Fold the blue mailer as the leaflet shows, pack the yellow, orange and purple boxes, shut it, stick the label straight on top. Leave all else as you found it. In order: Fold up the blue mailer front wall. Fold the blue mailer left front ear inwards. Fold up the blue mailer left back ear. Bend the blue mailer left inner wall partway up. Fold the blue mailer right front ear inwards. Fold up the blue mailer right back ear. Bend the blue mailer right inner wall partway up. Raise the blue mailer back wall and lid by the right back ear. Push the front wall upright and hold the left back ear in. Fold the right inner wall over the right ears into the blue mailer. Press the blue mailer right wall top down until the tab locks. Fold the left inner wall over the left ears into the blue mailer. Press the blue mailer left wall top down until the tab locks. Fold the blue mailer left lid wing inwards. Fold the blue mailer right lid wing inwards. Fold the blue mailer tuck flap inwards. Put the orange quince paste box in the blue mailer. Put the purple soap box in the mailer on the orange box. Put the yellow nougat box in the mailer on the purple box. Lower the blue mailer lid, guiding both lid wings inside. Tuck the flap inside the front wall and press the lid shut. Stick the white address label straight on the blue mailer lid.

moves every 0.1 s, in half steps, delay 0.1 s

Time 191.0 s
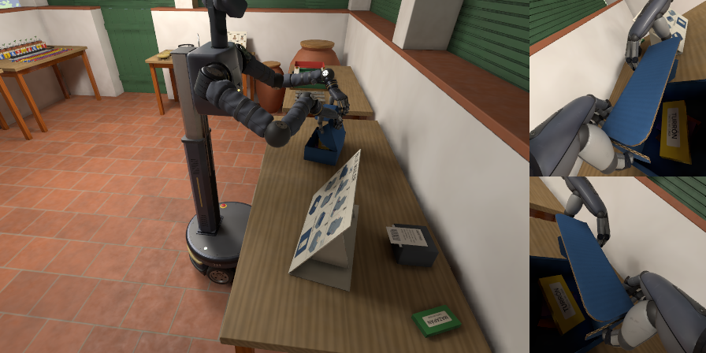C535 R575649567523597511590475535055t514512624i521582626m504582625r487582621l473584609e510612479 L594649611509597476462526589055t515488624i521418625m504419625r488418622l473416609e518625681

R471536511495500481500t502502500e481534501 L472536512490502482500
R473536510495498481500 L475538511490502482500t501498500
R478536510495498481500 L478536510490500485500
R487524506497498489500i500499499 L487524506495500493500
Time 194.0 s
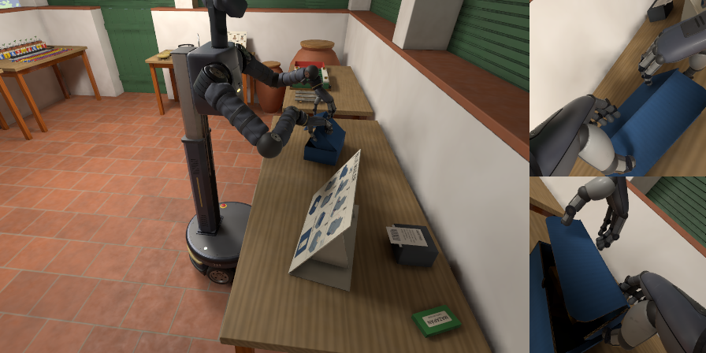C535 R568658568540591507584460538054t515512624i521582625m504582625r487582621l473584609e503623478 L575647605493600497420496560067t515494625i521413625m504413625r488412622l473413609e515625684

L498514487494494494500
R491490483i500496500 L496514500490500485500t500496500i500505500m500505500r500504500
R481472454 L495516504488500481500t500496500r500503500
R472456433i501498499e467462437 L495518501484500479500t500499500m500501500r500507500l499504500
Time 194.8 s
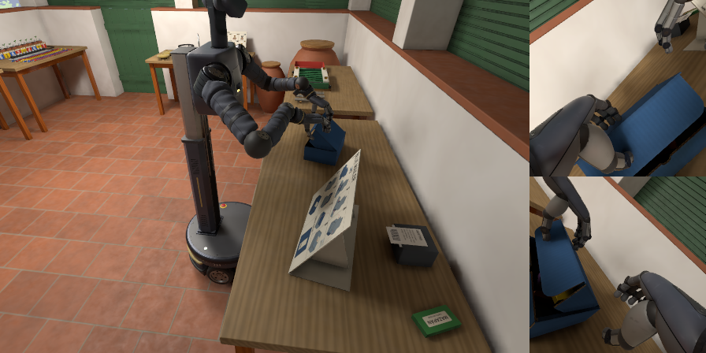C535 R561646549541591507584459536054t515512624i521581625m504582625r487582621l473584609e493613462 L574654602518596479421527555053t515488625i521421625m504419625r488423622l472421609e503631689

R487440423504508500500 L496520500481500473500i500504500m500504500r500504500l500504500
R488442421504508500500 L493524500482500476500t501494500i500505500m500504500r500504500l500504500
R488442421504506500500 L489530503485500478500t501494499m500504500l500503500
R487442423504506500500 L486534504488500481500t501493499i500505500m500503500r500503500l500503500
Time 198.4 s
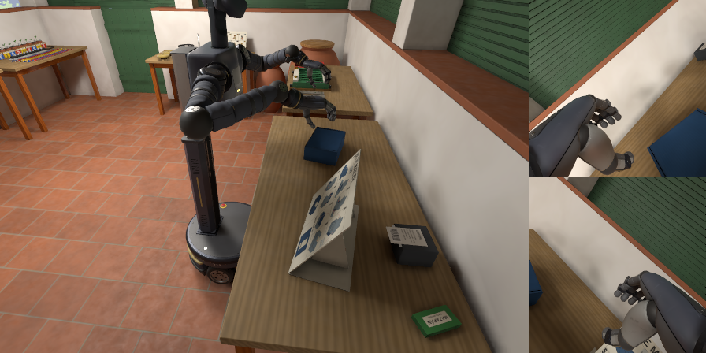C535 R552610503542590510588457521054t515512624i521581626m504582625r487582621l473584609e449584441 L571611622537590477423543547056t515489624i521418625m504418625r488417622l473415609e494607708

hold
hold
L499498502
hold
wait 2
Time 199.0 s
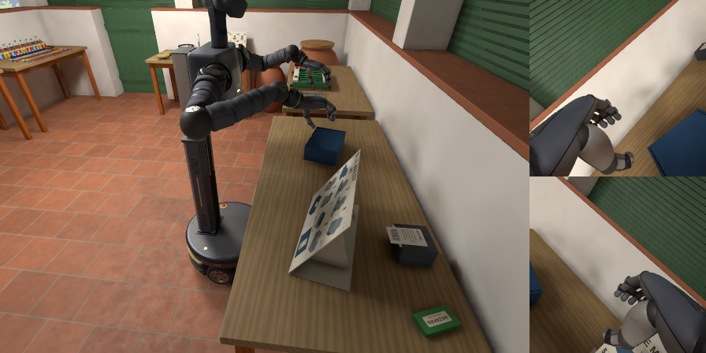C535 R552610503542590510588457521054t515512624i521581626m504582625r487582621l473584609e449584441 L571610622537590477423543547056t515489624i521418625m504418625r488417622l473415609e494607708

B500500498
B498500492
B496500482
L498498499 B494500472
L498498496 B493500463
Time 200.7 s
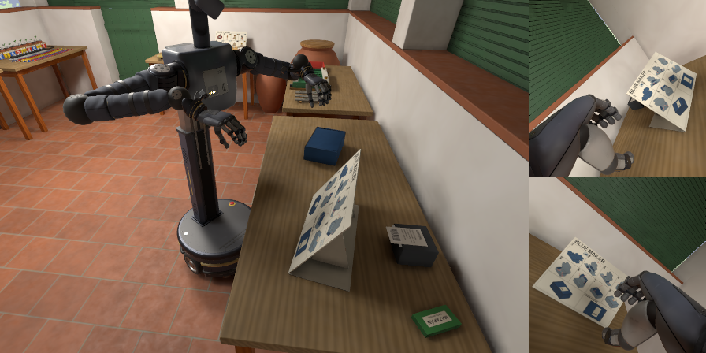C535 R469610460540590483583457466054t515512624i521581626m504582625r487582621l473584609e349584469 L553610546517590460464543583056t515489624i521418625m504418625r488417622l473415609e541607660

B484501427
B485501431
B487501437
R502500501 B489501444
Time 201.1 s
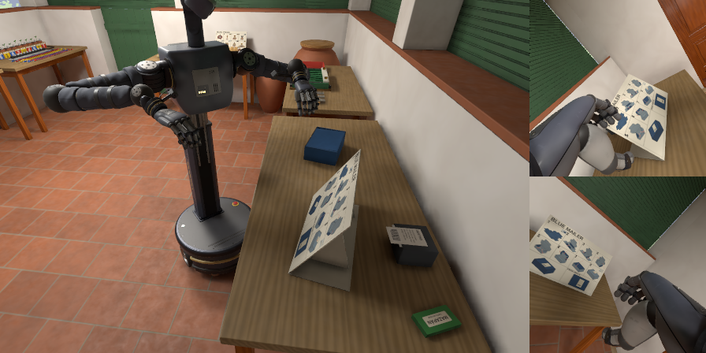C535 R434610458535590475573457448054t515512624i521581626m504582625r487582621l473584609e319584495 L535610523508590457484543589056t515489624i521418625m504418625r488417622l473415609e549607637

B490501451
R504500500 B491501459
B493501467
R502498501 L501500503 B495501476
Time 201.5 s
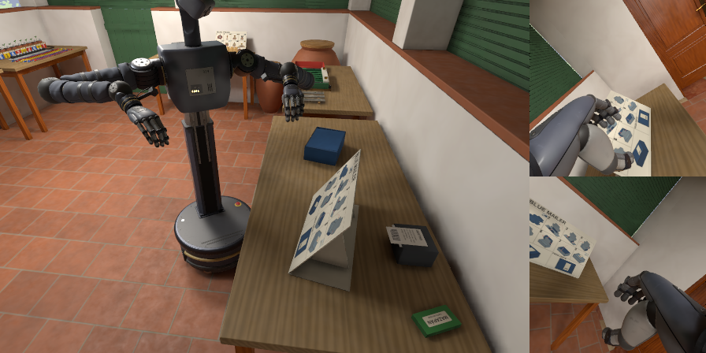C535 R410610461531590470564457437054t515512624i521581626m504582625r487582621l473584609e302584515 L520610509501590457498543590056t515489624i521418625m504418625r488417622l473415609e552607620

B496500485
R504500498 L504500500 B499500494
B504500494
B511500485
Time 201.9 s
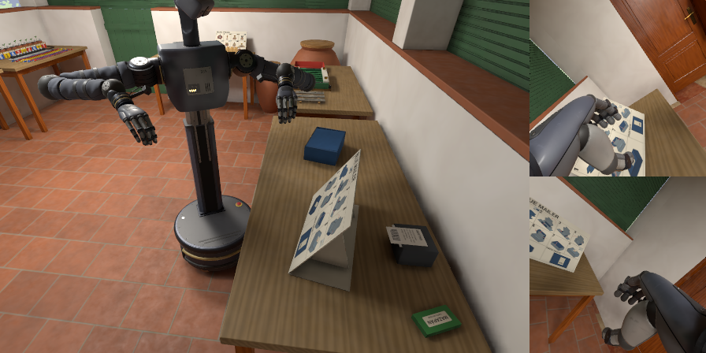C535 R402610464529590468561456434054t515512624i521581626m504582625r487582621l473584609e298584522 L515610506499590457503543590056t515489624i521418625m504418625r488417622l473415609e552607615

L500502496500498500500 B520500472
B529499460
R498504492 L498504492 B536499449
L497502494500502500500 B542498442
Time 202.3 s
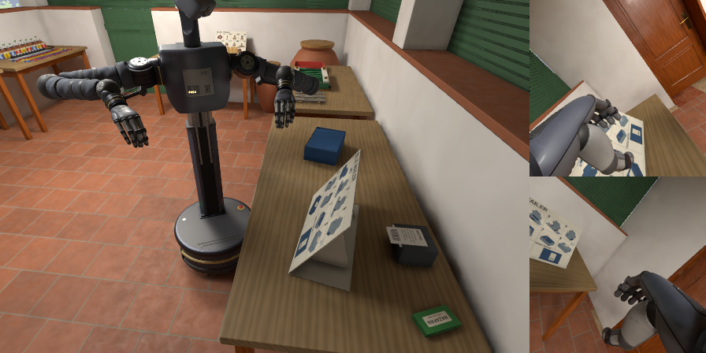C535 R395610458527590465556456429054t515512624i521581626m504582625r487582621l473584609e295585523 L510610491496590456508544589056t515489624i521418625m504418625r488417622l473415609e555607596

R498502499 B547498435
L498500499 B551497429
B554496425
R497502498 B555496423
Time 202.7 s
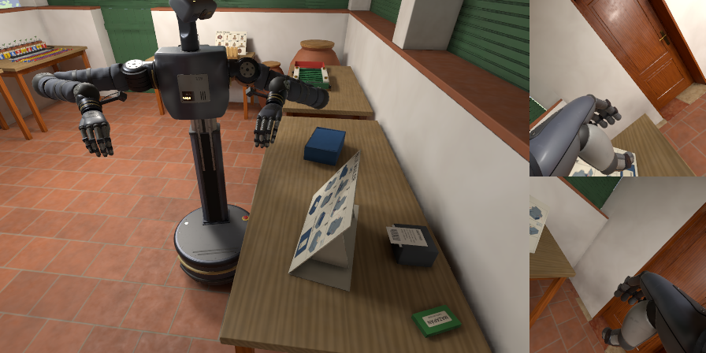C535 R373610444519590461541457420054t515512624i521581626m504582625r487582621l473584609e287584529 L493610455487590458526544586056t515489624i521418625m504418625r488417622l473415609e557607550

B555496424
B554496426
R498498503 B552496430
B548497437
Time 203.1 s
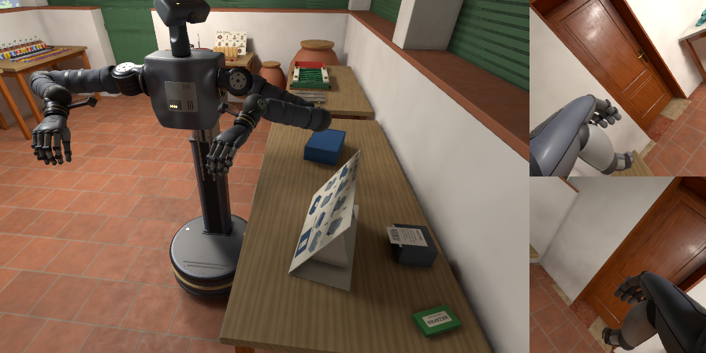C535 R343610434510590458521457412054t515512624i521581626m504582625r487582621l473584609e280584537 L462611416477590462546544577056t515489624i521418625m504418625r488417622l473415609e547607494

B542497444
B536498452
R502498504 B528498463
L504498505 B520499474
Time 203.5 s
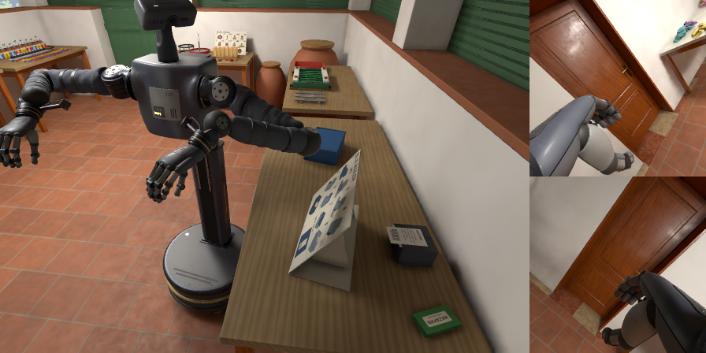C535 R319610431502590457504457410054t515512624i521581626m504582625r487582621l473584609e276584544 L432611392471590467559544568056t515489624i521418625m504418625r488417622l473415609e531607453

B512499484
R505496503 L507498504 B505499495
B502499504
B503499510
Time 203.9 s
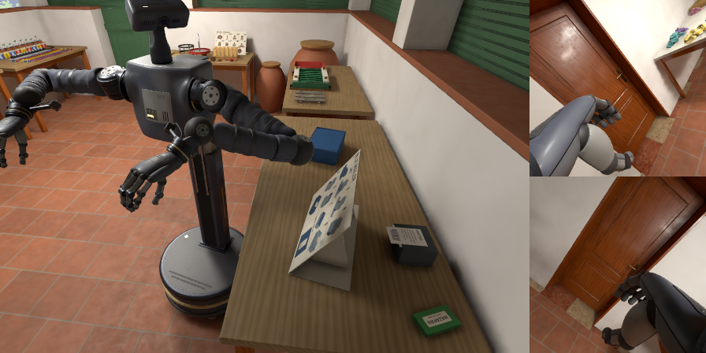C535 R312610431500590457500457410054t515512624i521581626m504582625r487582621l473584609e275585546 L423611386469590469563544564056t515489624i521418625m504418625r488417622l473415609e525607442

B505499515
B508499521
R500502496500498500500 B510499528
L501500498 B512500535
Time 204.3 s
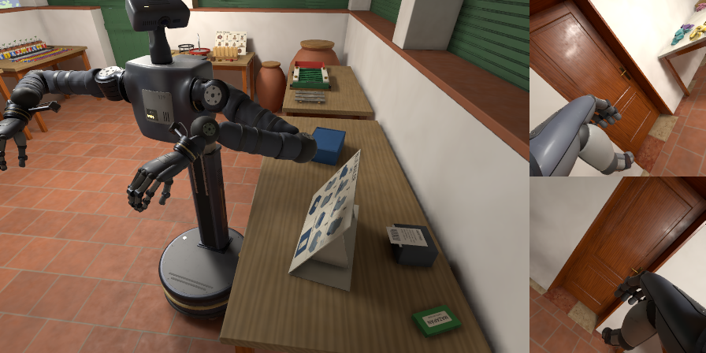C535 R315610425502590457503457410054t515512624i521581626m504582625r487582621l473584609e273585538 L428610385471590467560544567056t515489624i521418625m504418625r488417622l473415609e527607444

L503500499500498500500 B514500540
B516500544
L500500500 B518500550
L500500500 B520500556
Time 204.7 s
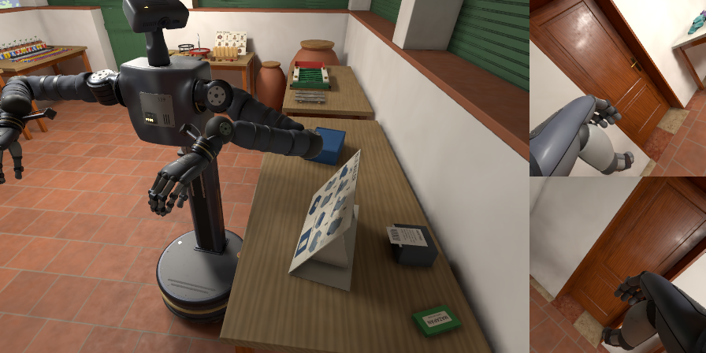C535 R325610409507590457514456411054t515512624i521581626m504582625r487582621l473584609e271585516 L442610381475590464551544574056t515489624i521418625m504418625r488417622l473415609e533607452

R501500498 B522501561
B523501567
B525501571
R503500499 B526501574
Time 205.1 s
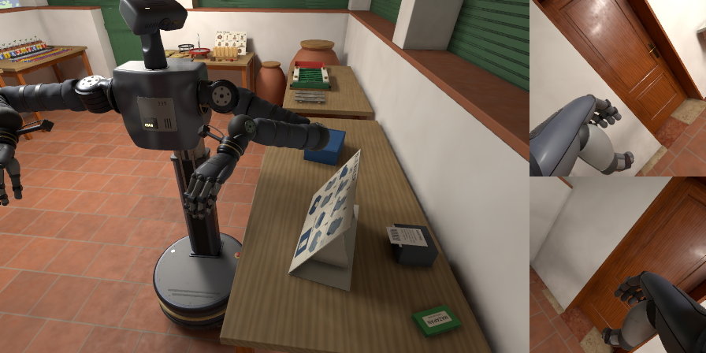C535 R343610386514590459529456415054t515512624i521581626m504582625r487582621l473584609e271585482 L463610379482590460538544581056t515489624i521418625m504418625r488417622l473415609e541607464

L502500501 B527502578
B528502582
B530502583
B530503585
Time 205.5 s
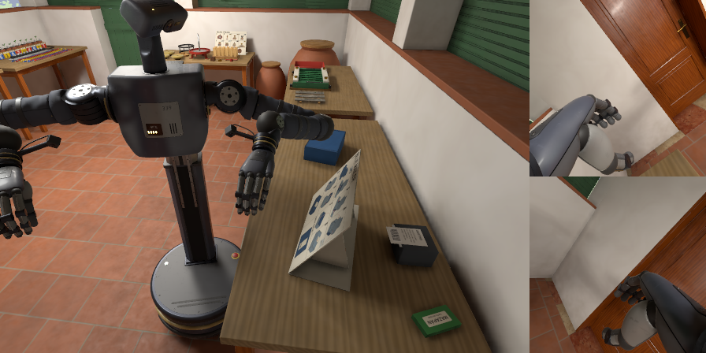C535 R372610362523590463547456423054t515512624i521581626m504582625r487582621l473584609e281585440 L491610382491590457519544588056t515489624i521418625m504418625r488417622l473415609e548606483

B531503587
L502500501 B531503587
R502498501 B532503586
B532503587
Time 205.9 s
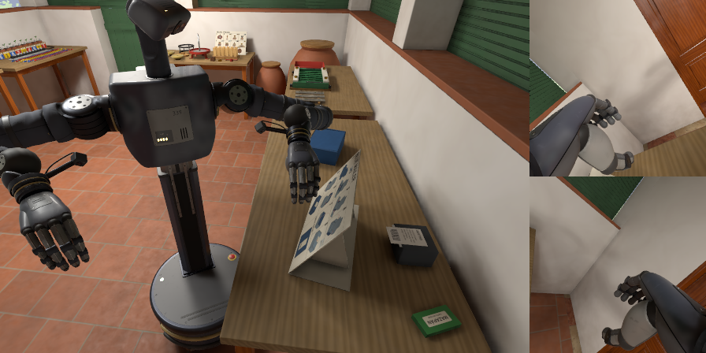C535 R411610344531590470565457438054t515512624i521581626m504582625r487582621l473584609e303585396 L520610393502590456497544590056t515489624i521418625m504418625r488417622l473415609e551606505

B532504586
B531504586
B531504583
B531503580
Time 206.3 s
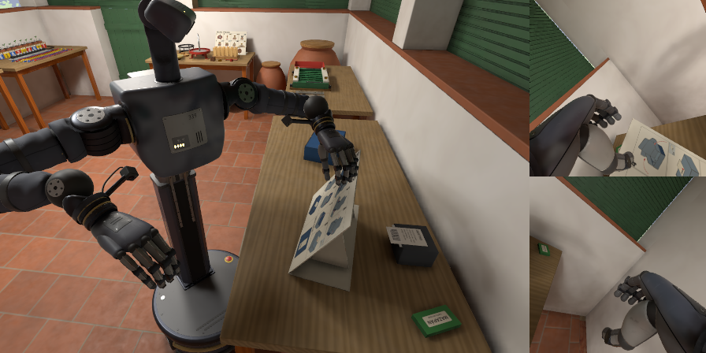C535 R455610335538590479579457457054t515512624i521581626m504582625r487582621l473584609e337585357 L548610412513590458473544586056t515489624i521418625m504418625r488417622l473415609e547606528

B530503577
B529503576
B529503574
B528503571
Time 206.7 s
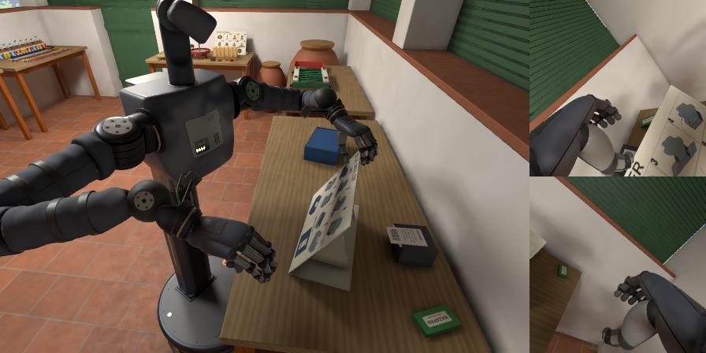C535 R497610339542590489587457478054t515512624i521581626m504582625r487582621l473584609e377585330 L568610436523590463452544576056t515489624i521418625m504418625r488417622l473415609e539606548

R499500502 B526503567
L500500500 B524503563
B523503559
B522502556
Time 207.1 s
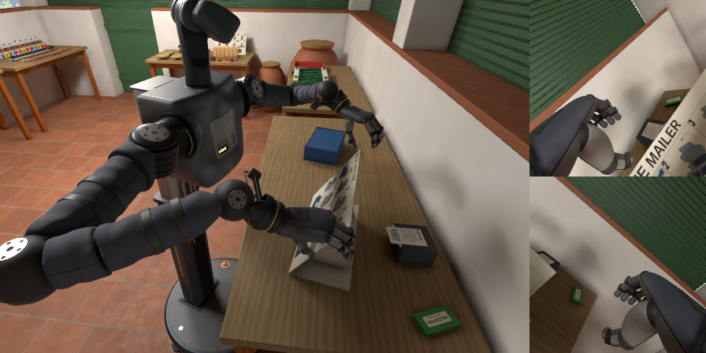C535 R533610350543590499590457498054t515512624i521581626m504582625r487582621l473584609e417585315 L581611460531590469437544564056t515489624i521418625m504418625r488417622l473415609e527606563

B520502551
B518502548
R498498499 B517502544
L498498499 B515502538
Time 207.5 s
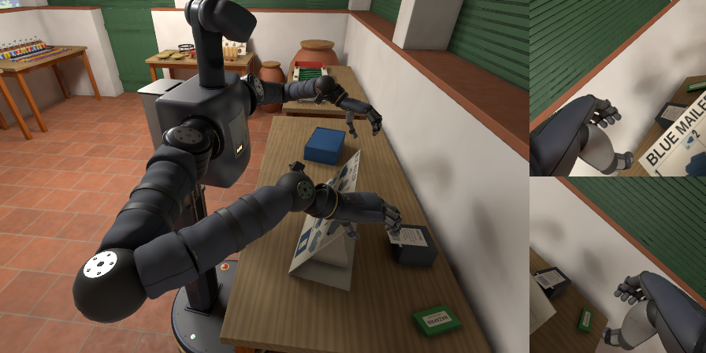C535 R558610363543590506589457513054t515512624i521581626m504582625r487582621l473584609e450585310 L587611480536590474427544553056t515489624i521418625m504418625r488417622l473415609e517606572

B512502532
R498500499 B510502527
B508502523
B506502517
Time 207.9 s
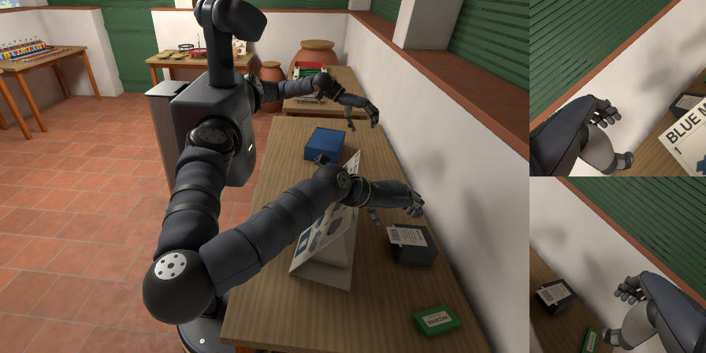C535 R572610374542590511587457522054t515512624i521581626m504582625r487582621l473584609e470585310 L589610493538590478422544544056t515489624i521418625m504418625r488417622l473415609e510607577

R497500498 L498500499 B504502512
B502501507
hold
hold
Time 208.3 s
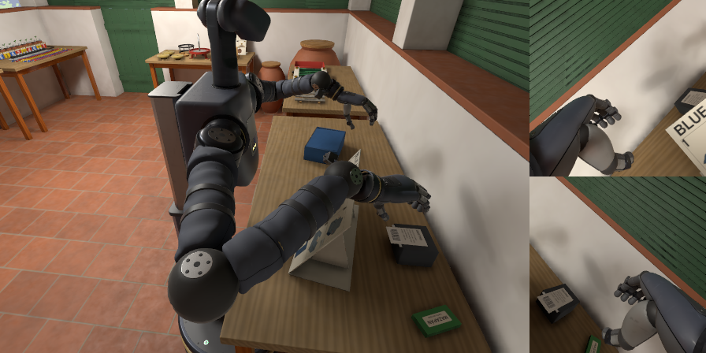C535 R577610378542590512586457525054t515512624i521581626m504582625r487582621l473584609e477584310 L589611497539590480420544542056t515489624i521418625m504418625r488417622l473415609e508607579

hold
hold
hold
hold
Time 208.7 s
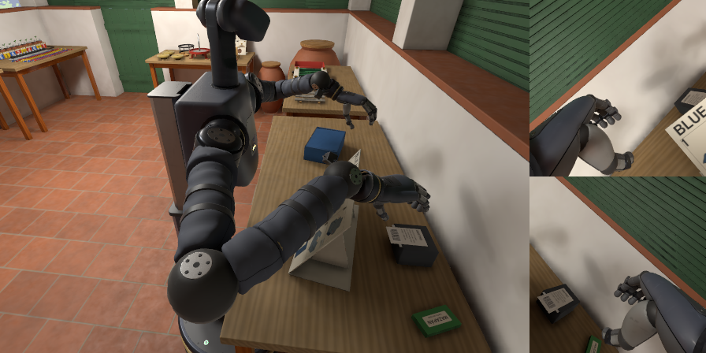C535 R576610378542590512586456526054t515512624i521581626m504582625r487582621l473584609e477584310 L589610497539590480420544542056t515489624i521418625m504418625r488417622l473415609e507607579

hold
B500500500
Rt500499500i500502500
Rt500493501i501508501m500505501r500492498l500497501
Rt500488501i502515501m501513501r501471485l502481498
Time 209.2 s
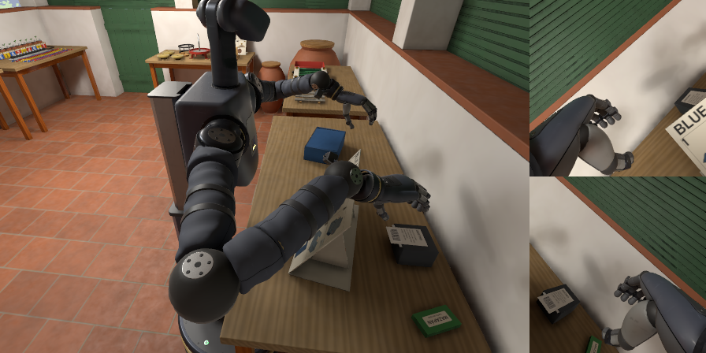C535 R577610378542590512586456526054t515512624i521582626m504582625r487582621l473584609e477584310 L589610498539590480420544541056t515489624i521418625m504418625r488417622l473415609e507607579

Rt500480499i503520499m502519500r502461466l506459481
Rt501486499i502513498m502519499r502470454l506460460
Rt500489498i501507498r501488466l502479459
Ri500503499l501496475
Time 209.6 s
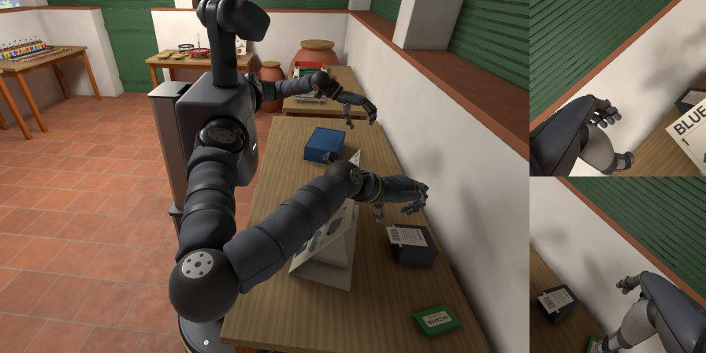C535 R577610378542590512586456526094t515493624i524603625m506601626r489541586l478542588e477584310 L589610498539590480420544541056t515489624i521418625m504418625r488417622l473415609e507607579

Rr501500496
Rt500501500i500501500m500499500r501501496l500501495
R507502504500494500500t500509501i500490501m500490500r500501496
R518508508502484501500t500514501i500489501m500488500
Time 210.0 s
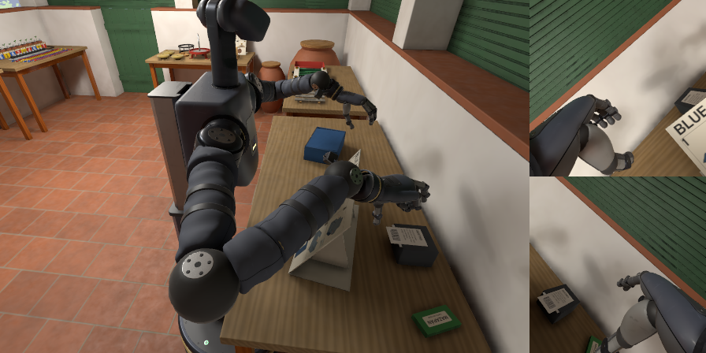C535 R577610378542590512586456526096t515489623i524605625m506606625r490540569l479538562e477584310 L589610498539590480420544541056t515489624i521418625m504418625r488417622l473415609e507607579

R523516511502478504500t500514501i500489500m500488500
R524524510502478504500t500512500i500490499m500488500
R523530509503478502500t500512500i500490500m500488500
R519534507504478500500t500513500i500489500m500488500
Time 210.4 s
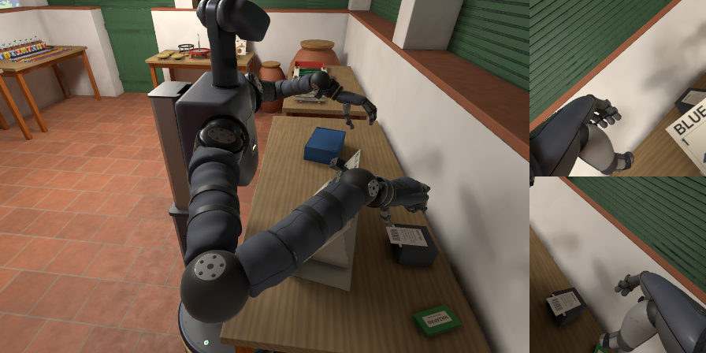C535 R581614380538591519583458537069t515505625i523589625m506590625r490540566l478539560e481586311 L589610498539590480420544541056t515489624i521418625m504418625r488417622l473415609e507607579

R518540506504478500500t500511500i500488500m500488500
R519546504504478500500t500502500i500499500m500499500
R519552504505478499500t501512498i500494499m500494499r500500498l501500498
R519554504504478498500t500499500i500499500m500499500r500499500l501500500
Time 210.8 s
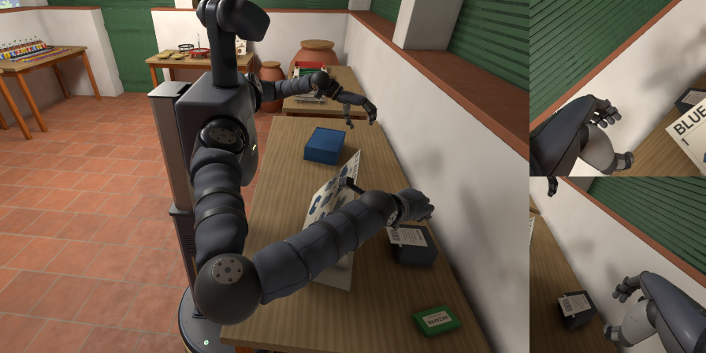C535 R585623382533590528576457549044t515518625i523577626m506577625r490540566l478539560e486589311 L589610498539590480420544541056t515489624i521418625m504418625r488417622l473415609e507607579

R518558506504478498500t500510498i500492499m500493499r500500499l501500499
R516560509505478496500t499498500i500498500m500498500r500500501l500500501
R515562511505478496500t500509499i500496500m500496500r500500499l500500499
R515562511505478496500t500496501i500501501m500501501r500500501l500500501
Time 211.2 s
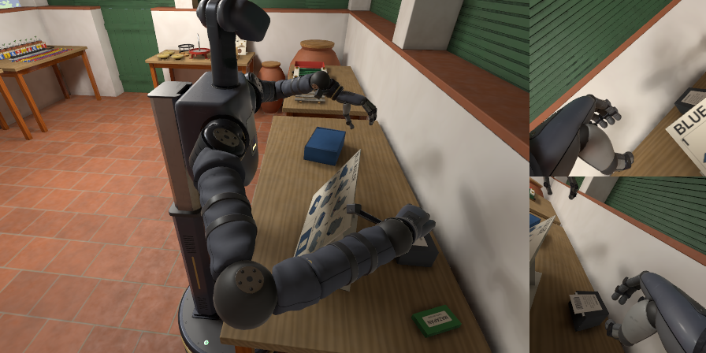C535 R589635384529588537565454560032t515525623i523572625m506573625r490540565l479539559e491596314 L589610498539590480420544541056t515489624i521418625m504418625r488417622l473415609e507607579

R514562515506478494500
R516560521506478494500m500501500
R515556525504478493500e533550531
R515552530505480491500e534546534
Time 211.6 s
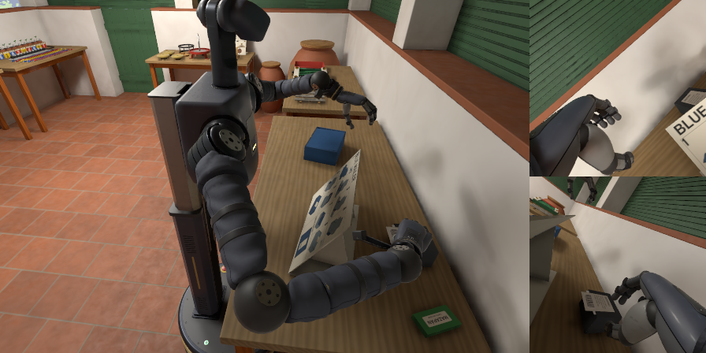C535 R592649387525585546553449567036t515522624i523573626m506573625r490540566l479539560e497610319 L589610497539590480420544541056t515489624i521418625m504418625r488417622l473415609e507607579

R517546538505480491500
R518538545504480489500
R515528546503484490500
R513516540502486492500
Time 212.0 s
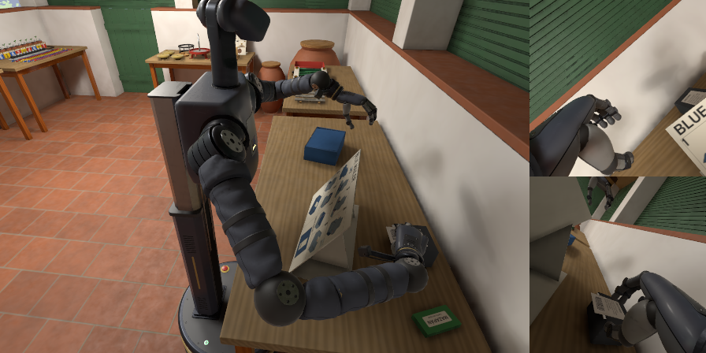C535 R596659396523582553538442572037t515521624i523573626m506573625r490540566l479539560e505620328 L589610497539590480420544541056t515489624i521418625m504418625r488417622l473415609e507607579

R509508528501490494500
R505502512
hold
hold
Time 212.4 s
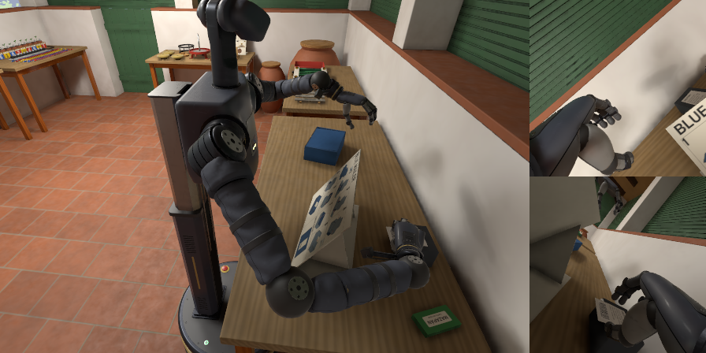C535 R598662402522580556530440574037t515521624i523573626m506573625r490540566l479539560e510624333 L589610498539590480420544541056t515489624i521418625m504418625r488417622l473415609e507607579

R499502502503502499500t500501500i500499499
R499520509509506496500m500499500
R501540519518510492500t500503500i500497500m500497500
R506548522525508489500t500504500i500499500m500499500r500500499l500500499
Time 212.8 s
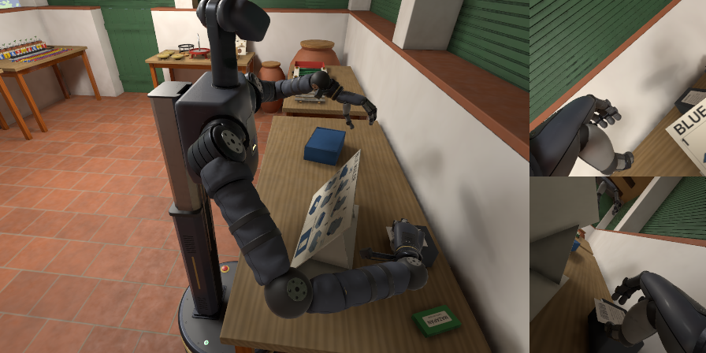C535 R598663403525578558531437572036t515522624i523572625m506573625r490540566l479539560e509626334 L589610498539590480420544541056t515489624i521418625m504418625r488417622l473415609e507607579

R509544524530502485500t500503500i500498500m500498500r500500499
R511536525529500487500i500499500e500566574
R512526528525500489500t500506499i500497500m500496500r500500499l501500499e505554575
R512514528518500492500t500504500i500496500m500496500r500500501l501500501e509534561
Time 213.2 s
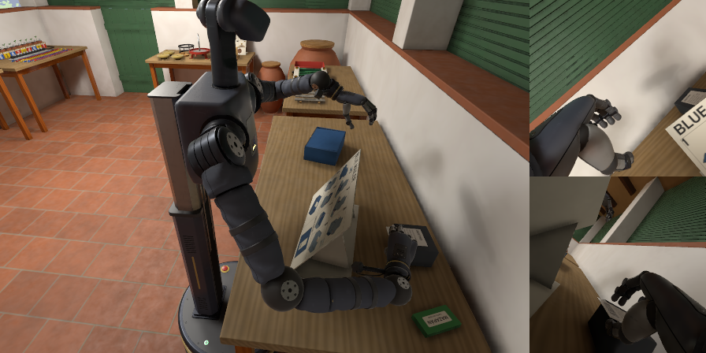C535 R601672409533561572526421556030t515525624i523570625m506570625r490540565l478539559e507641347 L589610497539590480420544541056t515489624i521418625m504418625r488417622l473415609e507607579

R510504527510500494500t500503500i500496500m500496500r500500501e509520544
R508502518504502498500t500502500i500496500m500496500l500500501
R506500510t500499500i500501500m501500500
R504500505t500504499i500499499m500498499r500500499l500500499
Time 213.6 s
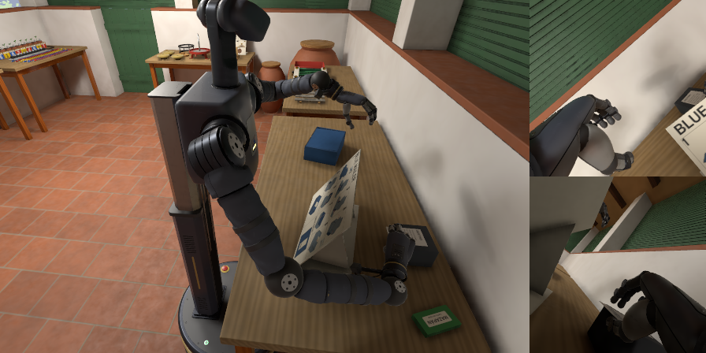C535 R603674415536553577522415548020t515529624i523565625m506565625r490540566l479539560e509646357 L589610498539590480420544541056t515489624i521418625m504418625r488417622l473415609e507607579

Rt500502500i500497500m500498500r500501500
Rt500502500i500499500m500499500r500500499
Rt500506498i500497499m500497499r500500497l500500498
Rt500503500i500496500m500496500r500500501l500500501
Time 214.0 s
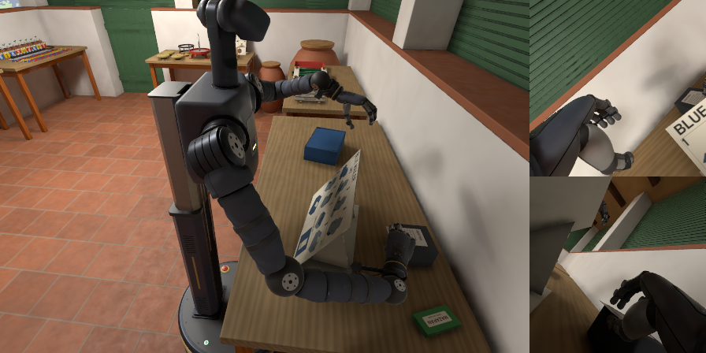C535 R604674415537553577523415548016t515532624i523563625m506563625r490540566l479539559e510646358 L589610498539590480420544541056t515489624i521418625m504418625r488417622l473415609e507607579

Ri500498501r500500501
Ri500498501m500497501
Rt500502501i500496500m500496500
Ri500495500m500496500
